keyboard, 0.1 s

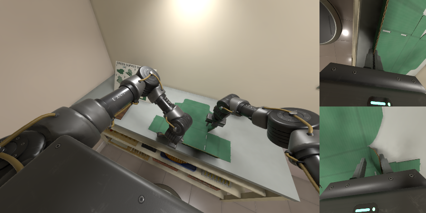R 371 669 420, 7 98 16, 91 0 -42, 39. L 98 656 305, 13 94 30, 38 -33 86, 2. Base. Camera 1572, 0 74 67, 100 0 0

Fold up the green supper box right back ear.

R> x39 L> x2
